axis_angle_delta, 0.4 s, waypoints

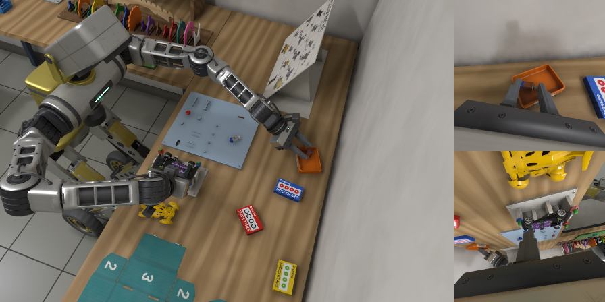R 474 -147 106, -5 67 -74, -100 -8 0, 0. L 778 169 39, 82 6 -57, -9 -97 -24, 35. Base. Camera 784 -617 1034, -20 54 -82, 91 41 5

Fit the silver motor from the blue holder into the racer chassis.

right position: 0.0 0.1 0.0; rotation: 0.24 0.00 0.97 0.2; gripper: 0.0
left position: -3.0 -0.6 2.9; rotation: 0.15 0.92 -0.36 7.9
base: 0.0 0.0 0.0
